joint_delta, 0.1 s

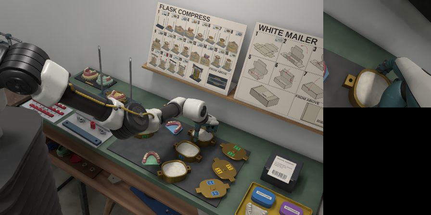R joints 18 44 45 34 -38 15, 407 -691 38, 0 0 -100, 76 -65 0, 78, tips 15 1 125, 24 93 125, 6 95 125, -10 40 63, -21 39 57. Torso joints 452. Base. Camera -635 -529 934, 80 2 -59, 5 -100 5

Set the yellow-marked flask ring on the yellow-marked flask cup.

R498501506498497505485t503546494i498474499m499475497r500500498l501501497
